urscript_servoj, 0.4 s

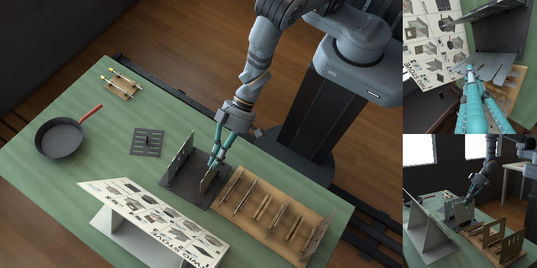R joints 94 -86 57 125 3 -53 73, 540 -183 926, 69 5 -72, -58 -55 -60, 7. Torso joints 869. Base. Camera 970 25 1960, -42 -25 -87, -57 82 3
servoj([1.6463, -1.5093, 0.9950, 2.1734, 0.0475, -0.9253, 1.2684])
rq_move(241)
set_torso([0.869])
set_base([0.000, 0.000, 0.0000])

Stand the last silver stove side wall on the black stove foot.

servoj([1.6473, -1.5096, 1.0706, 2.1356, 0.0663, -0.9696, 1.2717])
rq_move(255)
